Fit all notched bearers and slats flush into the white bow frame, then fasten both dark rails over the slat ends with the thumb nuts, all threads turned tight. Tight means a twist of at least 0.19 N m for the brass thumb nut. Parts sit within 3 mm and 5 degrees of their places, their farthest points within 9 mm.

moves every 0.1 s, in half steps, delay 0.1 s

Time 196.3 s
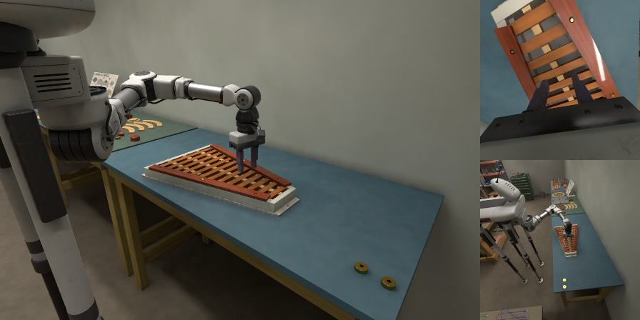C523 R506595454500600500424500435045e423531486

R568500403500454500500
R570500397500448500500
R571500395499444497500
R573498396499442497500
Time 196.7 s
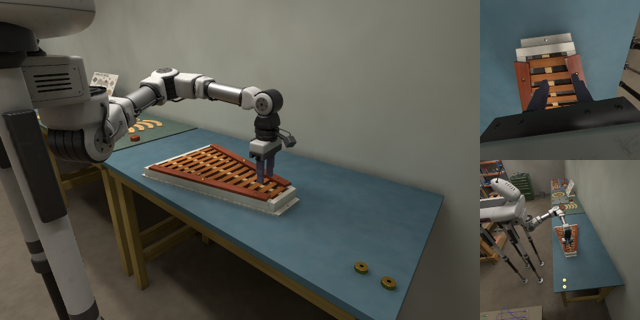C523 R520595433499600500451500413045e444528479

R573498396499442497500
R572500398500442500500
R569500399500440500500
R570498397499440497500
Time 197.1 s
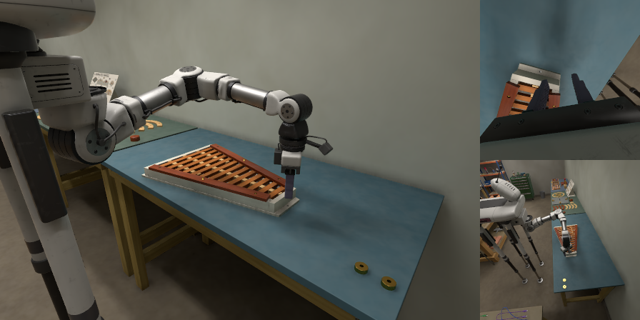C523 R535595412499600500491500400045e465526467

R572500398499440497500
R573500396500442500500
R573500396500444500500
R571500395499446497500
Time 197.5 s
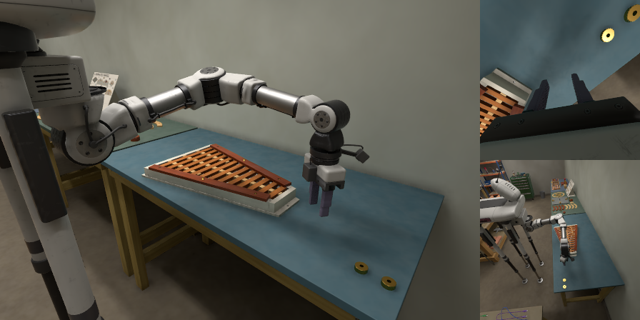C523 R550595391499600500532501405045e482526449

R569504399499450497500
R566512406500456500500
R553530427500468500500
R536546450501482498500
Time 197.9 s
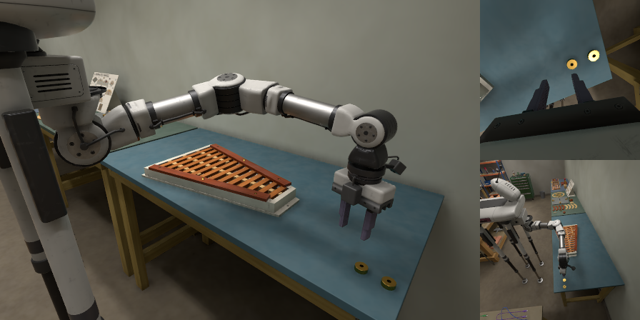C523 R563598372498600500559501419045e494530428

R518548477499492497500
R508540492
R502524501
hold
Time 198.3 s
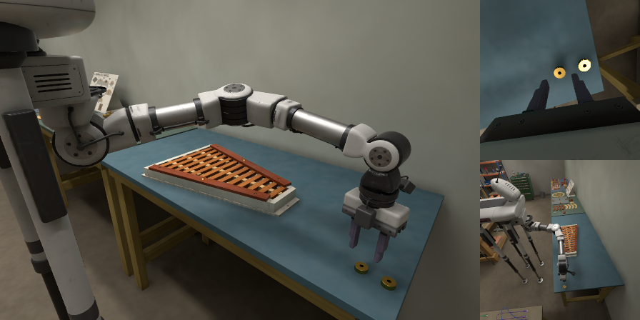C523 R566606369499600500562500422045e496535425

hold
R499500502
R499502502
R499514502
R499528502
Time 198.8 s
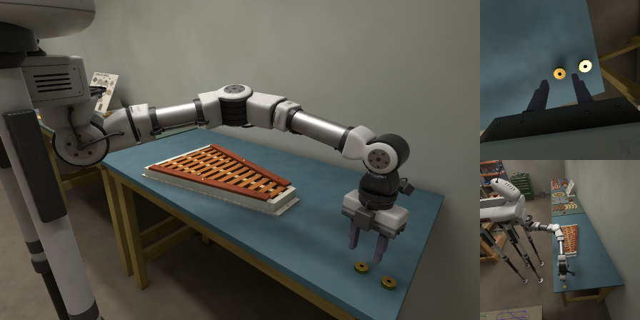C523 R566606369500600500562500421045e496535425

R499540502
R500542500
R500536500
R498526499
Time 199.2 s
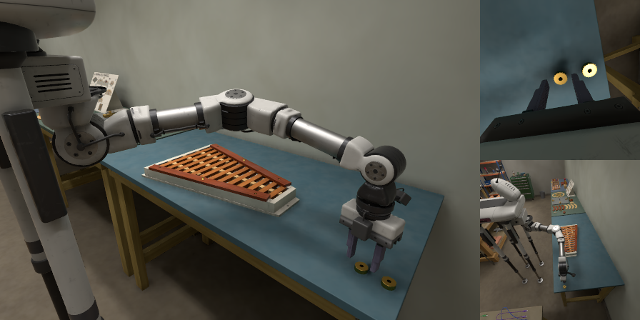C523 R565614369500600500562500421045e496539425

R500514500
hold
hold
R500498500500500500460
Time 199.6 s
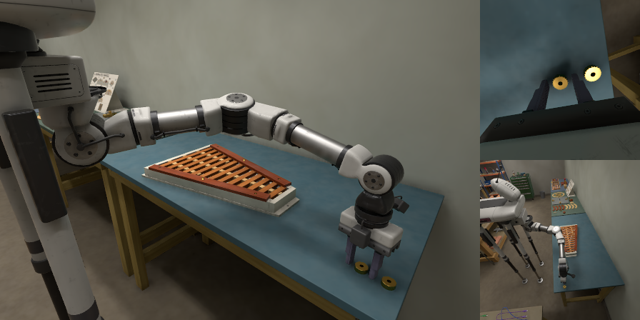C523 R565617369500600500562500421045e497540425

R500498500500500500460
R500500500500500500460
hold
R500500500500500500471
hold
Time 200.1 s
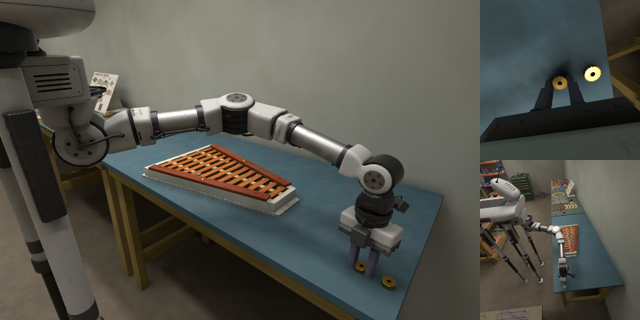C523 R565617369500600500562500421026e497540425

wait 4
R500480500
R499458502
R499428502
R491414505
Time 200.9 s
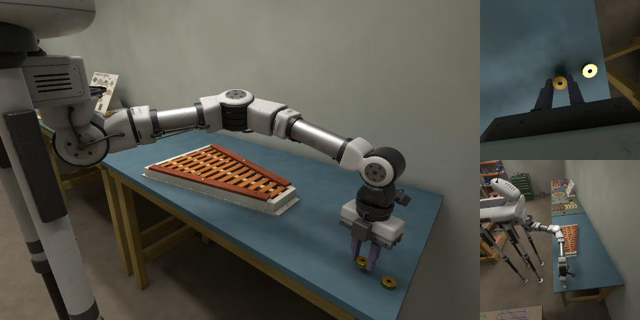C523 R565609370500600500562500422026e496536426

R466414529500490500500
R435430555499476502500
R415458577501462503500e442458599
R408484583501454503500
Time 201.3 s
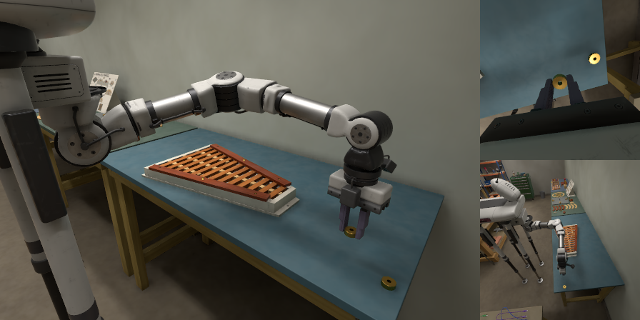C523 R554594379500600500573500431026e488526439

R405500586501448503500
R403500585499446502500
R403502585500446500500
R405502586499444502500e409490585
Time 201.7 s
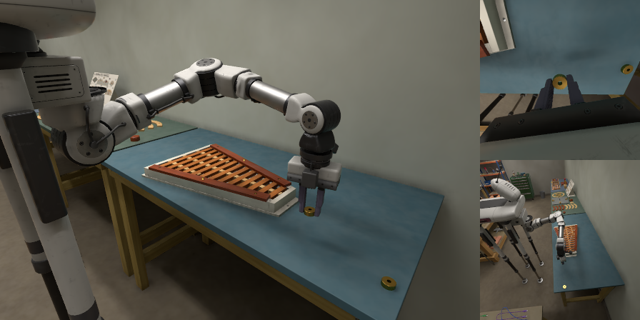C523 R535594396500600500593500462026e472519458

R405502586499442502500e406506582
R406502584499440502500e399500574
R406502584500440500500
R406502584500442500500e384484553
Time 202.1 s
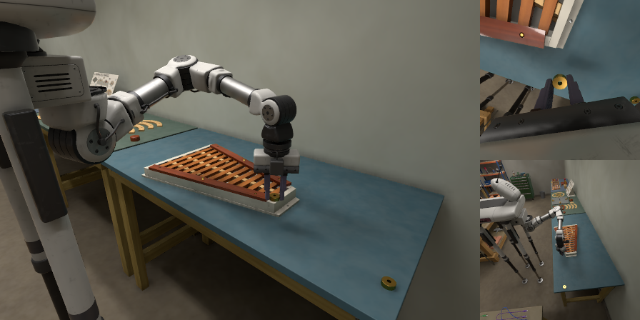C523 R516594413500600500600500503026e451518473

R406502584499442502500e382512552
R406500582499442502500e376516545
R406500584499444502500e369504531
R406500584502444501500e364490518
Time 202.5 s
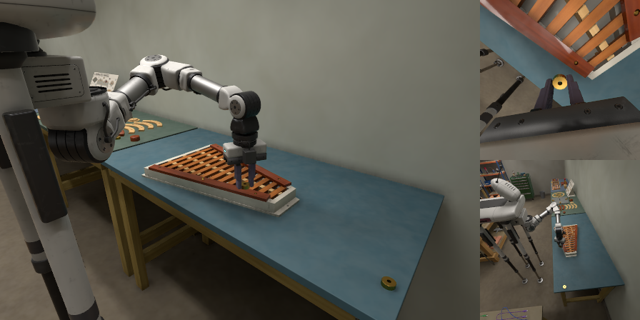C523 R496594430500600499591500542026e425518482

R405500586500446500500
R407502584500450500500
R412504578499456502500
R423506569501462503500
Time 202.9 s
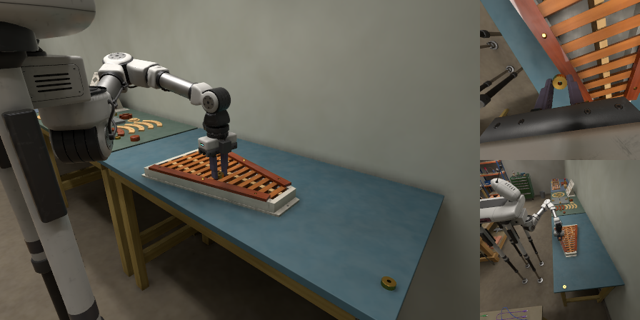C523 R477594447500600499570500572026e396517482

R437512556501472503500
R451518542500480500500
R472520525500490500500
R486518512
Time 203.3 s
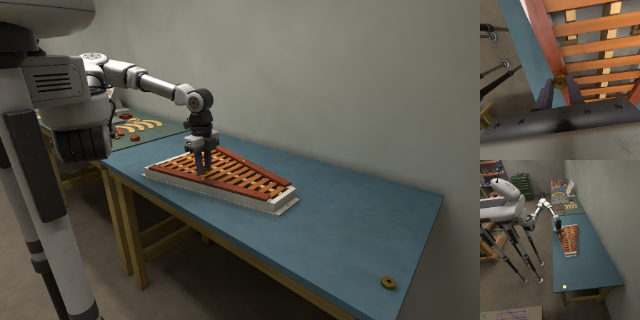C523 R467598456500600499558501582026e382518478

R496512505
hold
hold
hold
R503504499
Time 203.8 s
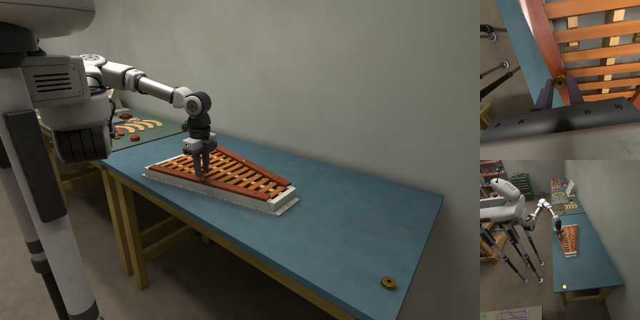C523 R467599456500600499558501582026e382518478

R503506499
R501508498
R500510500
R500510500
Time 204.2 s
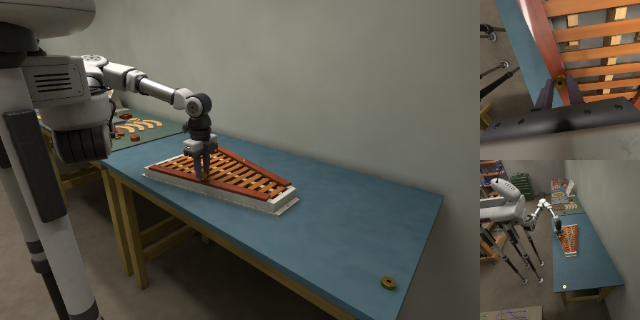C523 R467601456500600499558501581026e383519479

R500508500
hold
hold
R500502500500546500500
R500502500500592500500e495526507
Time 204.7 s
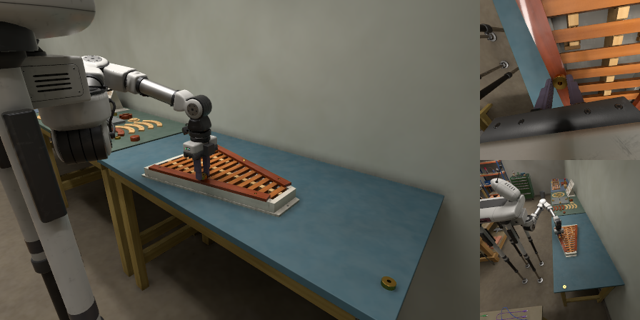C523 R467602456500600499560501580026e383520479

R500502500500616500500
R500502500500618500500
R500502500500620500500
R500502500500620500500
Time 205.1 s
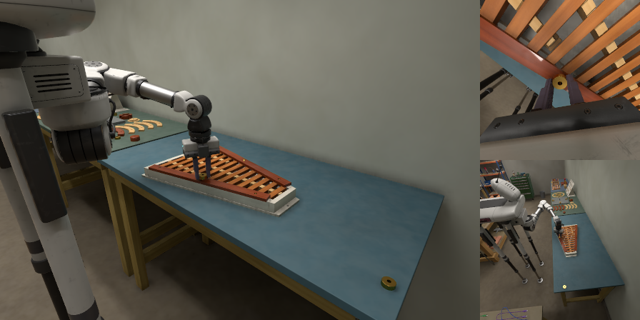C523 R467602456500600500599500513026e382525480

R500502500500620500500
R500502500500620500500e498530506
R500502500500620500500
R500502500500618500500
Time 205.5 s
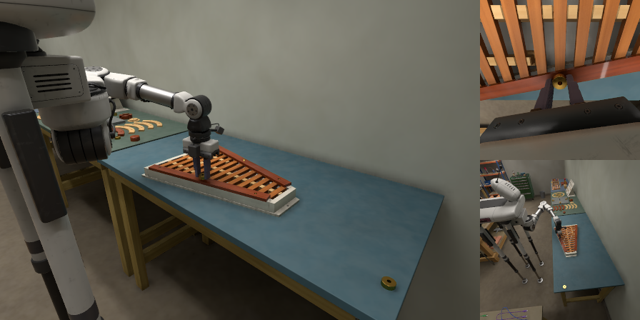C523 R467602456500600499576500435026e381530481

R500502500500618500500
R500502500500618500500
R500502500500620500500
R500502500500620500500
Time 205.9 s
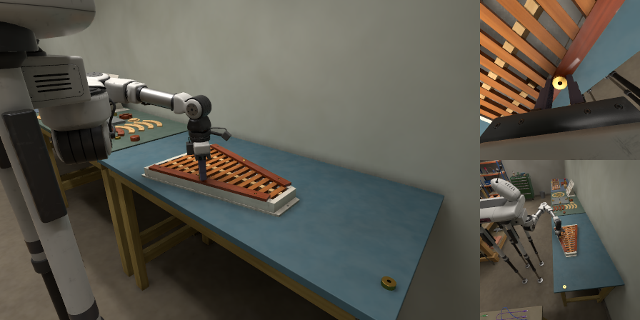C523 R467602456500600499503499400026e381532482

R500502500500618500500
R500502500500618500500
R500502500500618500500e501522503
R500502500500618500500
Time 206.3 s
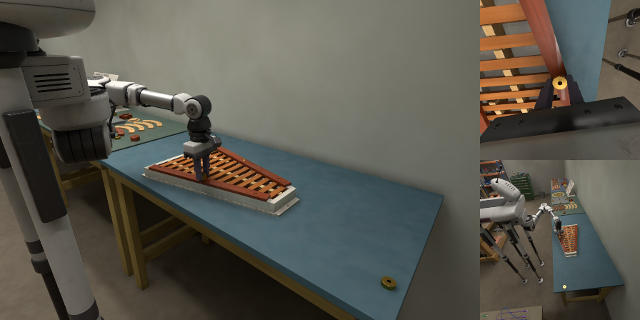C523 R467602456500600499428500430026e381536482

R500502500500618500500
R500502500500620500500
R498502499500620500500
R498502499500618500500
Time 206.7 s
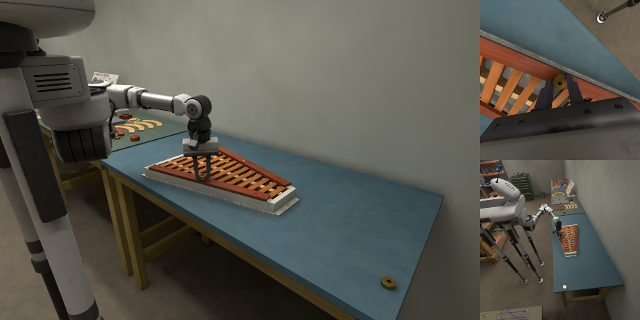C523 R467602456500600499400500507026e381538482

R498502499500618500500
R498502499500618500500
R498502499500618500500e497518501
R498502499500618500500
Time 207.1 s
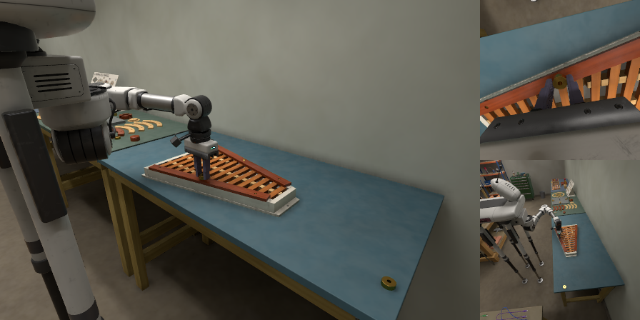C523 R467602456500600499438501578026e381541483

R498502499500618500500
R498502499500612500500
R498502499500572500500
R498502499500530500500
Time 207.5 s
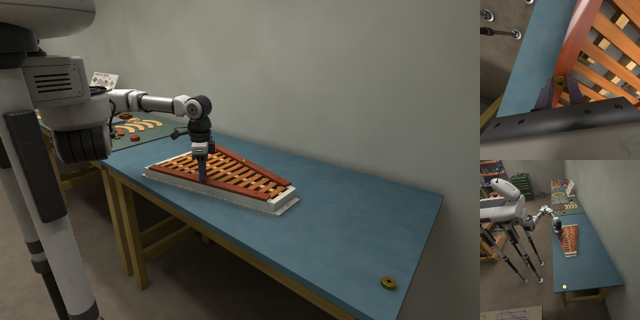C523 R467602456500600499512501599026e381542483

hold
hold
R498502499500498500510
R498502499500498500509
hold
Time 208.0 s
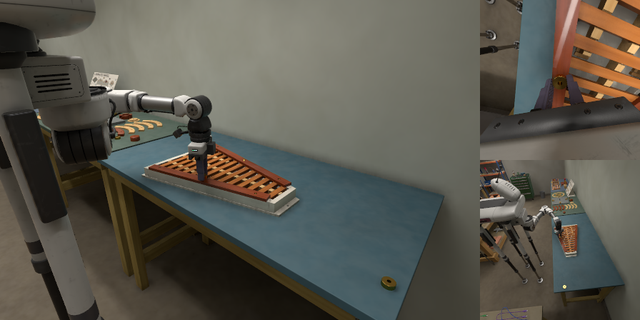C523 R467602456500600499517501598026e381542483

hold
hold
hold
R499500502500492500500
